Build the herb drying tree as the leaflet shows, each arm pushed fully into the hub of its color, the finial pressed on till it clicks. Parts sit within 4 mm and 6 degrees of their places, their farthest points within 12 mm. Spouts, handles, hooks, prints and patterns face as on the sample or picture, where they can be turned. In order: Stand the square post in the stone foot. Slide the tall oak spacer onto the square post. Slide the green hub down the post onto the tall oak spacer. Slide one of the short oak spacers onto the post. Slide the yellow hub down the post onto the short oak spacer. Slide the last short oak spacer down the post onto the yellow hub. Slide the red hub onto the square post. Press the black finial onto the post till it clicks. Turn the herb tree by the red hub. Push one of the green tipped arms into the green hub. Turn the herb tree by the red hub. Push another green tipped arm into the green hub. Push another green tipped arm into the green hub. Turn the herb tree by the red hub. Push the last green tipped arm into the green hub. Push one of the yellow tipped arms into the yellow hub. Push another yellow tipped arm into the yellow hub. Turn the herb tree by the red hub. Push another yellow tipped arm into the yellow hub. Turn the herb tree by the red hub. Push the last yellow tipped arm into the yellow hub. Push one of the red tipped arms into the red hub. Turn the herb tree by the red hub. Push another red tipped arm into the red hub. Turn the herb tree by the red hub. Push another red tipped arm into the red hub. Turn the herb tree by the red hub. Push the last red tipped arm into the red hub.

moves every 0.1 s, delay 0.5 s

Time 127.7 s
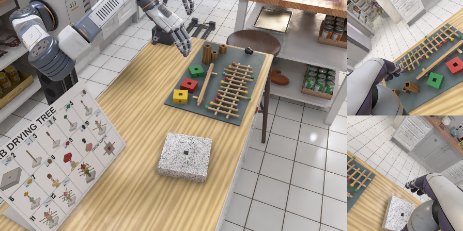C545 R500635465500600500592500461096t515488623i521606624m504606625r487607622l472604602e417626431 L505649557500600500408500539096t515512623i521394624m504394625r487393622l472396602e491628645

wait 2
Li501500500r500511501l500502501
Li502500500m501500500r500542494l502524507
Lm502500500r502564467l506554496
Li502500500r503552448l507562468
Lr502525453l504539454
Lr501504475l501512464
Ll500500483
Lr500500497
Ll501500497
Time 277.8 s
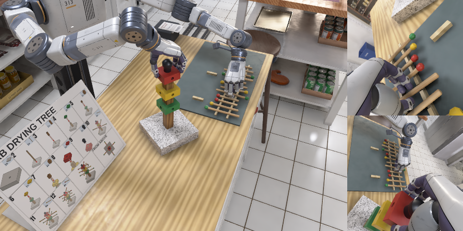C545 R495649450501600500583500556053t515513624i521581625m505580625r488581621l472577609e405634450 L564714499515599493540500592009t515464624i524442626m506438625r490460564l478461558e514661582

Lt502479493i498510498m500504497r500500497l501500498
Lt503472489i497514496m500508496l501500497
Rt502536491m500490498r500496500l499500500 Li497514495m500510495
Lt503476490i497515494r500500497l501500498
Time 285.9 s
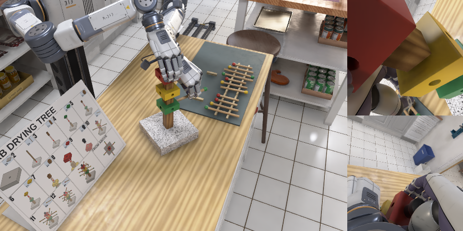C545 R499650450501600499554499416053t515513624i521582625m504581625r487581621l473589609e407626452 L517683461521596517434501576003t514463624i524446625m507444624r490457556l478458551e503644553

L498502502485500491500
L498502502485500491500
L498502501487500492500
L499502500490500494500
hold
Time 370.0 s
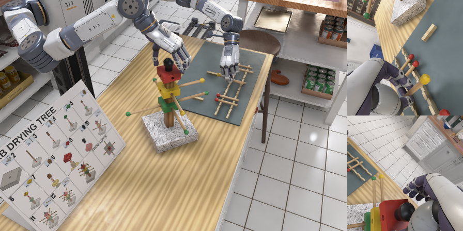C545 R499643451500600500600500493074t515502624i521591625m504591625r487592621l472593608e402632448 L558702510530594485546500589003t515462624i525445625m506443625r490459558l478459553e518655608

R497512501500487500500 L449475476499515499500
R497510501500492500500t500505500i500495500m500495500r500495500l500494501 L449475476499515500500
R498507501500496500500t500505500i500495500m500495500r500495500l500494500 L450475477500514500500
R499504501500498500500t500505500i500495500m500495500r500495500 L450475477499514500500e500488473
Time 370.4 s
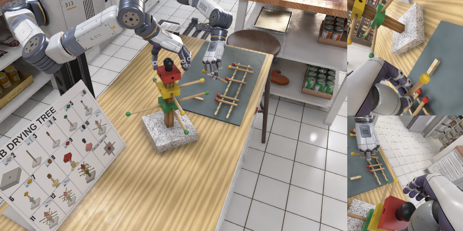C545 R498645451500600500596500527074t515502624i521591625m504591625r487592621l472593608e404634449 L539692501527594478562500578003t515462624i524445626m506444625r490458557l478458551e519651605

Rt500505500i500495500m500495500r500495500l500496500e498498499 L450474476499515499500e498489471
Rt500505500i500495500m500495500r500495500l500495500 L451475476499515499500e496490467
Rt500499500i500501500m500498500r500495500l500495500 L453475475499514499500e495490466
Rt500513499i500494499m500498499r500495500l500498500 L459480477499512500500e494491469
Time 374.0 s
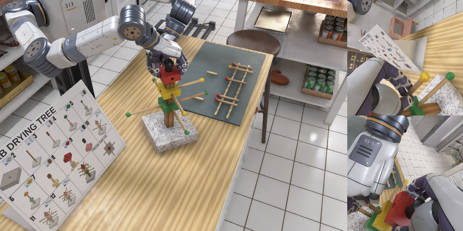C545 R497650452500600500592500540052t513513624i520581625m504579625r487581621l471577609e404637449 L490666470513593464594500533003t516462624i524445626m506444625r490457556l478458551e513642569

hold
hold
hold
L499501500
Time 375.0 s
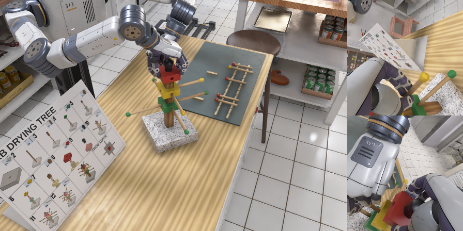C545 R497650452500600500591500540052t515513624i520581626m504579625r487580621l472576609e404637449 L490666469513592464594500534003t516462624i524445626m506444625r490457556l478458551e513642569

L504500492t500477490m500510495
L504501492
L504501492
L504501492
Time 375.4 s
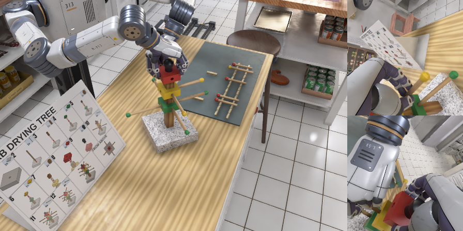C545 R497650451500600500592500540052t514513624i520581626m504579625r487581621l472576609e404637449 L490667468515593465593499537003t516462624i524445626m506444625r490457556l478458551e512641568

L504501492
L504501492
Rt507536491i500480497 L504501493
Lt498478491i496516493m498509496
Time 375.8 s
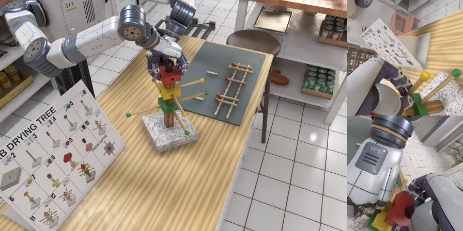C545 R497650451500600500592500540052t514513624i521581625m504579625r487581622l472576609e404637449 L491666466514593465593499537003t517462624i524445626m507444624r490457556l478458551e511641566

hold
hold
hold
L503501496500500501500
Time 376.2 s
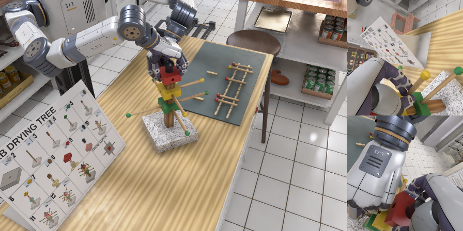C545 R497650451501600500592500540052t512513624i521581625m504579625r487582622l472576609e404637449 L491666464514593465593499537002t518462624i525444626m507444624r490457556l478458551e510641564

Rt508536491l500499500 L502500497501500501500t496478491m500510496
L501500498t497483494i496512495m500507497
L500500499501501500500t499494498i498504499m500502499
L500500499501501500500t500501500i500499500m499499500
Rt506536491r500495499l501501500 Lt500503500i500497500m500496500
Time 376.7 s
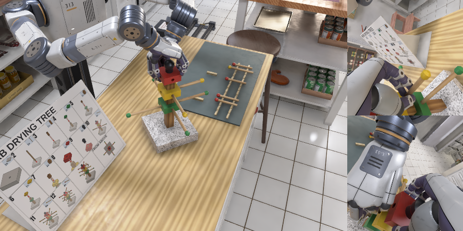C545 R497650451501600500592500540052t513513624i521581625m504579625r487582622l472576609e404637449 L491666464514593465593499537002t518462624i526445626m506444624r490457556l478458551e510641564

L501499499501500501500t500504500i500495500m500495500
L500497501t498506500i500490500m500492501r500502504l500502504
L499493504t497506500i498493500m500495501r500501504
Rt501535491r500496500l501498500 L498487507t497503500i498497499r500502507l501502508
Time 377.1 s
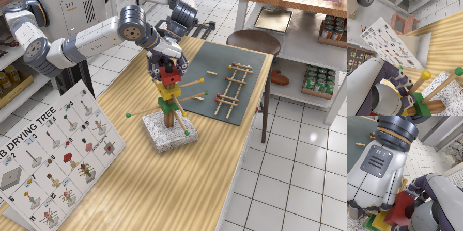C545 R497650451501600500592500540052t515513624i521581625m504579625r487581622l471575609e404637449 L491666464513593467593500536003t518463624i526445626m507445624r490457556l478458551e510641564

L498483510l501501505
R500501500500502500500 L503485514500498500500r500500504l500500503
R500500500500504500500t499535491l501500500 L510490519500496500500t500499500i499501500r500500504l500500502e509494520
R500500501500509500500 L521500525500494500500t500494499i499502500m500503499r500500502l500500501e512500528
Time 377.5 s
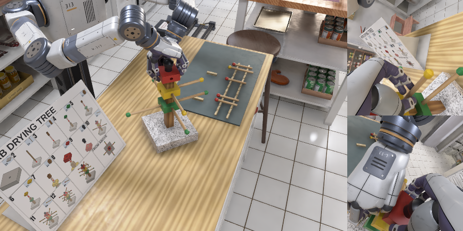C545 R497650451500600500591500540052t519513624i521581625m504578625r487579621l472576609e404637449 L491665464512594468593500535016t518469624i526437626m506438625r490458558l478460553e510640563

R500499502500514500500 L529509529500492500500t500497500i500503500m500502500r500501502l501500501e513505534
R500499502500520500500 L536517533500491500500t500494499i500502500m500503499r500501500l501500500e514511539
R501499501500524500500 L540520534500490500500t500502500i500499500m500499500r500500501e512510542
R502499499500526500500 L541522534500489501500t500495498i499502499m500503499r500500499l500500499
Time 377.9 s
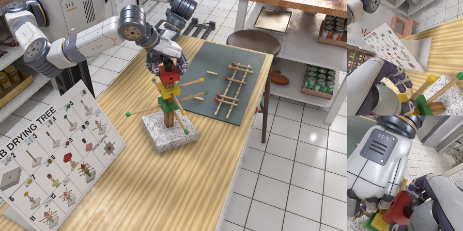C545 R497650451501600500592500539052t519513624i521581625m504578625r487579622l472575609e403637449 L491660469513594468593500537019t515470624i524436625m506436625r490459564l478461558e512638568

R502499498500526500500t511536492i499482497r500494499l500499500 L541523535501489501500t499502501i500501501m500500501r500500501l500500501
R502499498500527500500t515536492m498490498 L542523535501489500500i500501501l500500501
R502499501500526500500 L542522535501489500500r500500501l500500501
R502499501500526500500 L542522535500489500500e501507535
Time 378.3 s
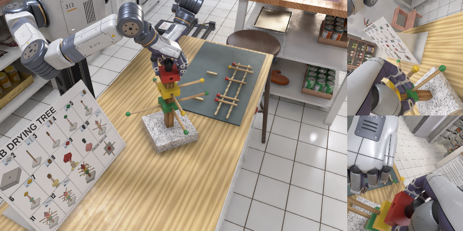C545 R497650452500600500598500520053t511513624i522580625m505580625r487583622l473577609e400637447 L503663481517594470588500547012t516466624i524438625m506439625r490460566l479461559e517641583

R502499501500526500500t513536491 L542522535500489500500e499507534
R503499501500526500500 L542522535500489500500e498506532
R502499500500526500500 L542523535500489500500e497507529
R502499499500526500500 L541522535500490500500e496507527
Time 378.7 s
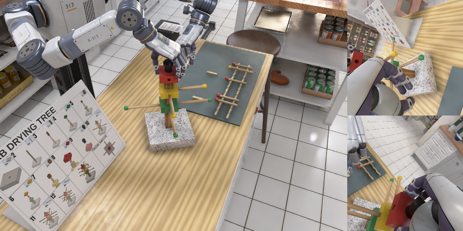C545 R498650452500600500599500486053t510512624i522580625m505580625r487584622l472575609e399636447 L520672494520594473580500560013t515467624i523439626m506439625r490460567l479461560e519646599

R502499499500526500500 L541522535501489500500e496505523
R502499499500526500500 L541522535501489500500
R502499499500525500500 L542522535500489500500
R501499499500525500500 L541522535500489500500
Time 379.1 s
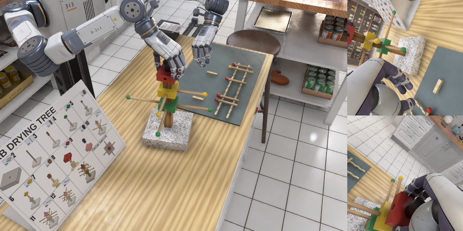C545 R499650452500600500589500455053t513512624i521580625m505579625r487582621l472575609e402633448 L537681508524594476570500571013t515468625i523439626m506439626r490460567l478461560e519648611

R501499499500524500500t510536491i499481497r500494500l499501500 L542522534500489500500
R501499499499519500500 L541523534500490500500
R501499500499512500500 L538523532500490500500e499505504
R500499500500503500500r500495499l501500500 L532521526501492500500e498502502
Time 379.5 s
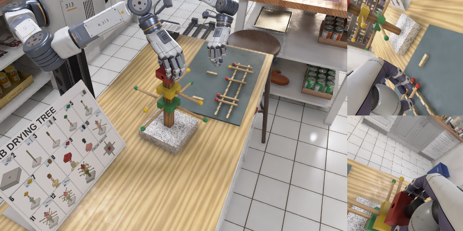C545 R499650451500600500569500428053t514512624i521580625m505579625r487582621l472575609e406630452 L553690522526594481559500581013t515467625i523439626m506439626r490460567l478461560e517651620

R499499500500497500500t506528495i500485498m499494499r500496499 L524519520501494500500
R499499500500494500500t502509500i500495500m500498500r500499500l501500500 L515514512500496500500
R499499501500494500500t499499500i500501500m500501500r500502500l499501500 L507511506
Rt498497500i500503500m500504500r500504500l499504500 L503505502500499499500
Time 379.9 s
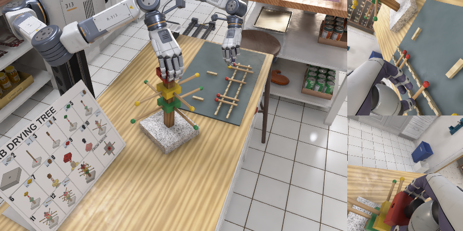C545 R500650451500600500548499412053t516512624i521581626m504579625r487581622l471576609e411629456 L570699536529595484547501588013t515467625i523439626m506439626r490460567l478461560e516654623

Rt499495499i500504500m500506500r500506500l499506500
Rt498488499i500513499m500514499r500511500l500516498 L500500500
Rt498491500i500510500m500510500r500508500l501514498
Rt499495500i500504499m500505499
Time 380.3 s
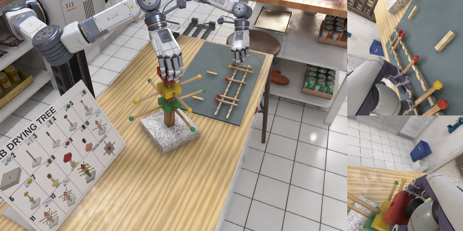C545 R500650451500600500551500414054t518512625i521582626m504579626r487580622l472576609e410629454 L579706543529595487540501592013t515467625i523439626m506439626r490460567l478461560e516655622

Rt499501500i500498500
Rm500499500l501500500
L499499500
hold
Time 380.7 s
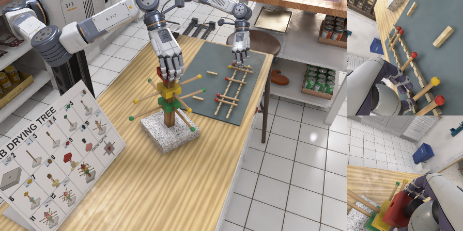C545 R500649451500600500553500415072t516503624i521591625m504589626r487589622l471587609e410629454 L579707543530595487539500592013t515467625i523439626m506439626r490460567l478461560e516655623

hold
hold
R500498500 L501503500
R500495500500499500500e501493501 L501505500
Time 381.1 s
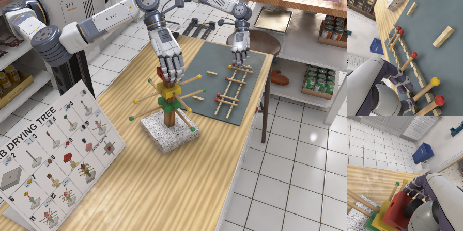C545 R500649451500600500553500415074t515502624i521591625m504591625r487592622l472593608e410629454 L579707543530595487539500592013t515467625i523439626m506439626r490460567l478461560e516655623

R501491500500498500500 L502510499
R500488500500496501500 L502512499
R500487500500492501500 L502514499
R500489500500486500500 L502514500
R500493499500482500500 L501511499
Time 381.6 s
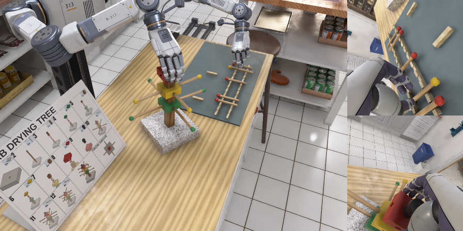C545 R500649451500600500553500415074t515502624i521591625m504591625r487592622l472593608e410629454 L579707543530595487539500592013t515467625i523439626m506439626r490460567l478461560e516655623

R499497499500480500500 L501507499t500494500i500507500m500505500
R500499500500484500500
R500500500500488499500 Lt500494500i500507500m500506500
Lt500498499i500503499m500501499
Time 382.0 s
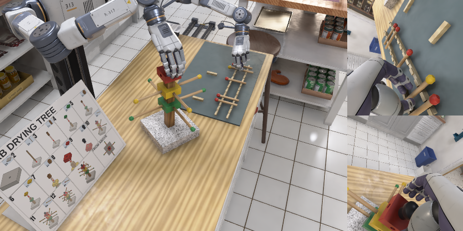C545 R500644451499600500562500421074t515502624i521591625m504591625r487592622l472593608e409626454 L580713543530595487539500592013t515467625i523439626m506439626r490460567l478461560e516658621

R500500500500498500500 Lt501488496i499507497m500505497r500500498l501500498
Lt503479491i498510495m499509495r500500497l501500497
Lt504473488i497513494m499512494
Lt504475489r500500497l501500497
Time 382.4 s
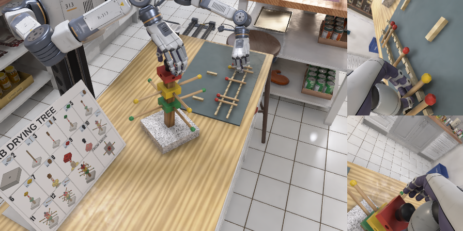C545 R500643451500600500578500437074t515502624i521591625m504591625r487592622l472593608e406628452 L580714543530595487539500592006t515464625i524444627m506443626r490460567l478461560e516659620

R500500500500498500500e498497498 L500499500t503476490r500500497e500495498
R500500500500495500500 L500497500l501500497
R500500500500489500500 L499492500i497513495r500500497
R499502500500482500500 L498488499
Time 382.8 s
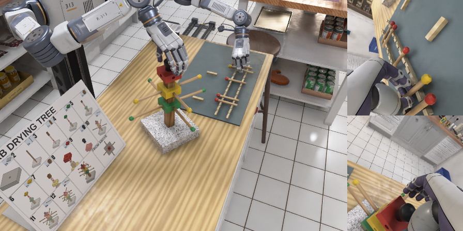C545 R500643451500600499579500439074t515502624i521591625m504591625r487592622l472593608e405628451 L580714543530595487539500592003t515462624i524445626m506443625r490460564l479461558e516659620

R499500500500474500500 L495482496500501500500r500499497l500500498
R499500500501469500500 L488479491500503500500
R499500500501467500500 L478478485500504500500
R499500500500465500500 L468479478500506500500r500499498l500499499
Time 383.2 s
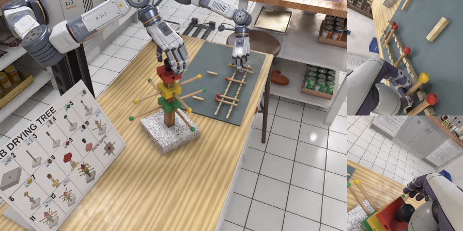C545 R500643451500600499583500444074t515502624i521591625m504591625r487592622l472593608e404628450 L580713543530595487539500592003t514462624i524445625m506443625r490460561l479461555e516657620

R499501500500467500500 L461481473499507500500
R499501500501472500500 L457481469499508500500e501493501
R498503500503477501500 L456481469499509500500t504476490r499499499l500499499e502492498
R497506500505479501500 L455481468500509499500
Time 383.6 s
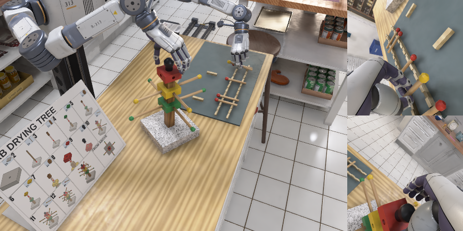C545 R499643451500600500598500480074t515502624i521591625m504591625r487592622l472593608e402631449 L576705540530594486542500591003t514462624i524445626m506443625r490459558l479461553e516654622

R497508500507483502500t500507500i500495500m500495500r501495500l500490502 L456482468499509499500
R497509500507488502500 L455482468499509500500
R498508500506492502500i500495500m500495500r500495500 L455481468499509500500
R498506500504495502500t500505500i500495500m500495500r500495500l500495500 L455481469499508500500e504495483
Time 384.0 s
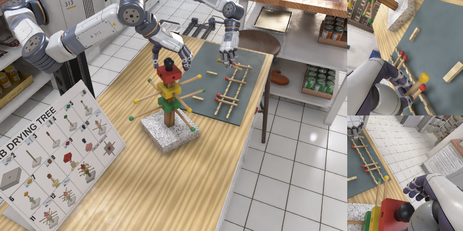C545 R499644451499600501599500516074t515502624i521591625m504591625r487592622l472593608e404633449 L562699530529594483550500587003t514462624i524445626m506443625r490459557l479460552e516653623

R499502500503498501500t500505500i500495500m500495500r500495500l500496500 L455481468499508500500e504494480
R499501500t500505500i500495500m500495500r500495500l500496500 L456481468500508500500e504493477
Rt500499500i500495500m500499500r500501500l500496500 L455482468500509499500e504494472
Ri500495500r500501500l500496500 L456482469499509499500e503495472
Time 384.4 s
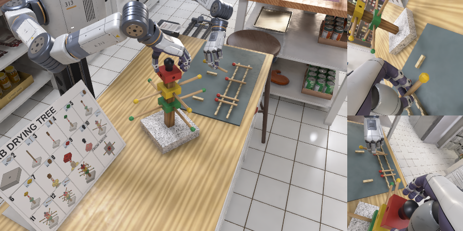C545 R498647452496599510593500538063t515508624i521586625m504586625r488587622l472583609e407634452 L542691516527594478561500579003t515462624i524445626m506443625r490458556l478459551e517651619

Rt500513499m500497499r500499500l500501500 L456481469499509500500e502494470
Rt501528496i500490499m500493499r500497500 L456481469499508500500
R500501500t503538492i500484497m500490498r500495500 L456481468499508500500
R500503499i500482497 L455482468499509499500
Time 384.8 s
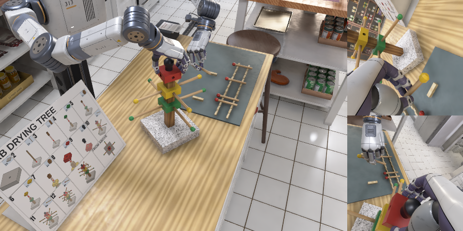C545 R497648452495599512592500540058t515510624i521581625m504583626r487584622l472578609e408635452 L524683503526593475570500572003t515462624i524445626m506443625r490458556l478459551e519648610

R500504500t503535492i499480497m500488498l500498500 L457482468499509499500
R501506500r500495499 L459483469499508500500e494489460
R501507500 L465485471499507500500e493489464
R501507499 L473487474499506500500e493489470
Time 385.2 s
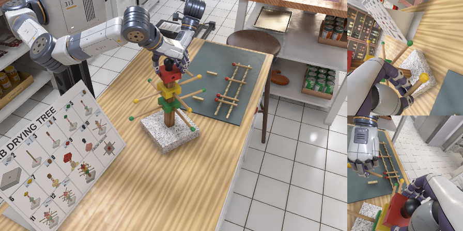C545 R497648452495599512592500539054t515513624i521581625m504583625r487584622l472579609e408635452 L506676491523593471578501563003t515462624i524445626m506443625r490458556l478459551e519646597

L484493480500504500500e494493478
L494496487e495499484
L500499492e497501491
hold
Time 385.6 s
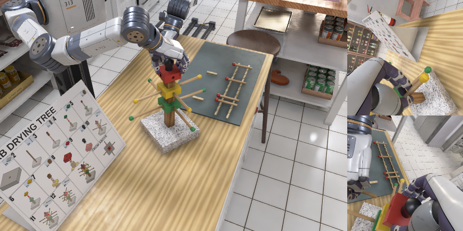C545 R497648452495599512592500540054t515513624i520581625m504582625r487583621l472577609e408635452 L489669478520592467584500554003t515462624i524445626m506443625r490458556l478459551e517642582

hold
hold
hold
hold
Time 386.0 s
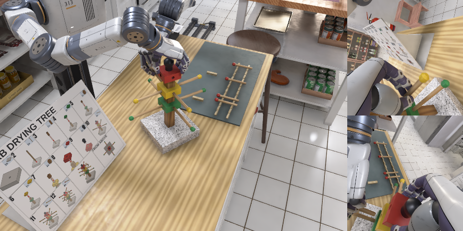C545 R497648452495599512592500540054t515513624i520581625m504582625r487583621l472577609e408635452 L485666472519592467586500551003t515462624i524445626m506443625r490458556l478459551e515641575

hold
hold
L502501499
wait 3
Rt502535492r501495500
L502501497499499499500
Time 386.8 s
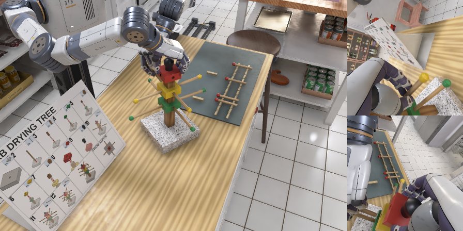C545 R497648452495599512592500540054t515513624i520581625m504582625r487583621l472577609e408635452 L485666472519592467586500551003t515462624i524445626m506443625r490458556l478459551e515641575

L502502496498498498500
L503502495
L503501495499499500500
L504501494
L504501494500499500500
